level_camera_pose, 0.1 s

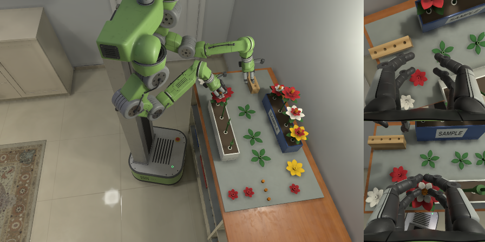R 256 1101 901, 61 79 9, 14 0 -99, 0, tips 18 -9 145, 18 6 144, -18 14 146, -18 -14 146. L 427 1099 1001, 34 94 -6, -19 0 -98, 40, tips 18 28 147, 18 -28 147, -18 -28 147, -18 28 147. Base. Camera 1314, 2 85 53, 100 -2 0
R564775475561579509514500401000t500500500i500500500m500500500r500500500 L607775500534594494481500402040t500500500i500500500m500500500r500500500 B500500500

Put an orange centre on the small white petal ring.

R564776475t500501500i500499499m500493497r500507497 L607775500534594494481500402039
